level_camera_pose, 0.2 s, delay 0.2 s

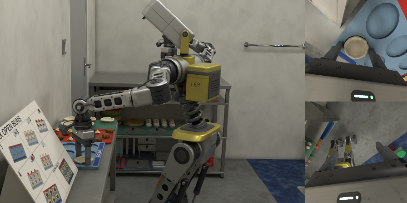R 98 294 2269, 0 100 0, 52 0 85, 110. L -251 542 1444, 0 100 0, -53 0 85, 80. Camera 1429, 1 21 98, 100 -3 0
R525573817500600500552500585110 L437636611500600500447500585080

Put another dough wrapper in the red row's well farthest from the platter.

L437633611501600500447500585080
